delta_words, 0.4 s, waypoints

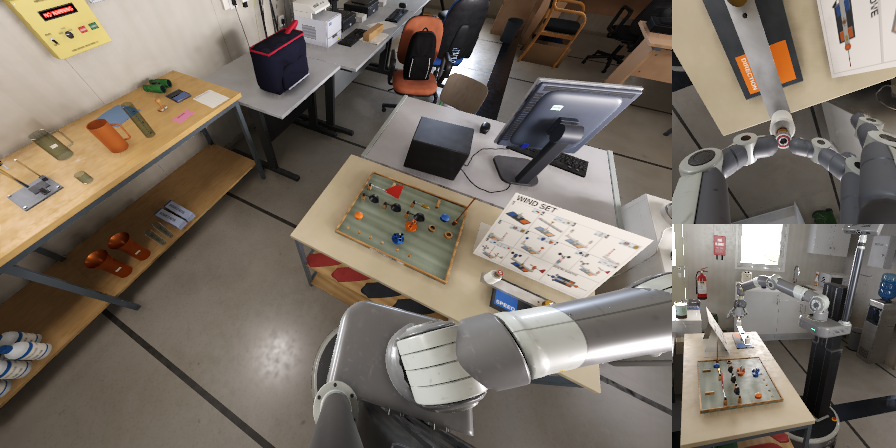R 939 776 86, 2 100 3, 78 -4 63, 13, tips 0 -20 158, 30 96 176, 0 16 160, -30 95 177. Base. Camera 925, 0 85 53, 100 0 0

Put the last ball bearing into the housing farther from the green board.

R right 0 open 7t500497500i500511494m500504500r500511494 B500500500
